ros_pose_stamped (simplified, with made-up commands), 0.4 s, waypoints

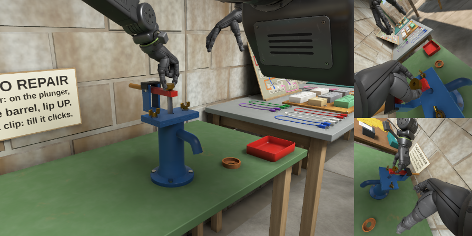R 456 -140 392, 0 1 -100, 66 75 0, 81, tips 13 -10 103, 18 89 104, 3 90 105, -11 90 102, -24 88 86. L 479 55 294, 0 1 -100, -29 96 1, 13, tips 13 -22 104, 12 -58 105, 6 -37 55, -8 -33 50, -18 -33 45. Base. Camera -193 462 414, 81 -52 -27, -55 -84 -2
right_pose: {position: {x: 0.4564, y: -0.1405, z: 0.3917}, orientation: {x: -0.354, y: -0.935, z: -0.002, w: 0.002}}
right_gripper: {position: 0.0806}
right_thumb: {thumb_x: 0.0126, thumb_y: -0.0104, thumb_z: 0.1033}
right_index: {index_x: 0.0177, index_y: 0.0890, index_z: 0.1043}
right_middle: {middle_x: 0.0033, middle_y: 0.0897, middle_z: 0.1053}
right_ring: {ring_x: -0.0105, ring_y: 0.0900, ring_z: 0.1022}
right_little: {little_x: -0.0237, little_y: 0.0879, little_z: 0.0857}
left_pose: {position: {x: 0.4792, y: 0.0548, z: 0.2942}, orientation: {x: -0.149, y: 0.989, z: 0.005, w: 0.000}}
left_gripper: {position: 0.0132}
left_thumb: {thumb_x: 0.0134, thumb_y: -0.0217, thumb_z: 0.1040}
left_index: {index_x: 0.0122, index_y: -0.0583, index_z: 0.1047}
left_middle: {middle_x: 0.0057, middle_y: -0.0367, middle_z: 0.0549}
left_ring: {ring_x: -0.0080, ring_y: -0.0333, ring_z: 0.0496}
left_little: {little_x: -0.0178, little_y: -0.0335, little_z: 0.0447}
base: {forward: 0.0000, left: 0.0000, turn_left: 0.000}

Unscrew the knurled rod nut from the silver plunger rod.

right_pose: {position: {x: 0.4568, y: -0.1412, z: 0.3917}, orientation: {x: -0.354, y: -0.935, z: -0.002, w: -0.003}}
right_thumb: {thumb_x: 0.0125, thumb_y: -0.0103, thumb_z: 0.1033}
right_index: {index_x: 0.0178, index_y: 0.0890, index_z: 0.1043}
right_middle: {middle_x: 0.0033, middle_y: 0.0896, middle_z: 0.1053}
right_ring: {ring_x: -0.0106, ring_y: 0.0899, ring_z: 0.1022}
right_little: {little_x: -0.0237, little_y: 0.0878, little_z: 0.0858}
left_pose: {position: {x: 0.4781, y: 0.0531, z: 0.2942}, orientation: {x: -0.463, y: 0.886, z: 0.002, w: -0.002}}
left_gripper: {position: 0.0009}
left_thumb: {thumb_x: 0.0135, thumb_y: -0.0351, thumb_z: 0.1001}
left_index: {index_x: 0.0141, index_y: -0.0449, index_z: 0.1012}
left_middle: {middle_x: 0.0057, middle_y: -0.0372, middle_z: 0.0539}
left_ring: {ring_x: -0.0080, ring_y: -0.0338, ring_z: 0.0485}
left_little: {little_x: -0.0177, little_y: -0.0340, little_z: 0.0436}
base: {forward: 0.0000, left: 0.0002, turn_left: -0.001}
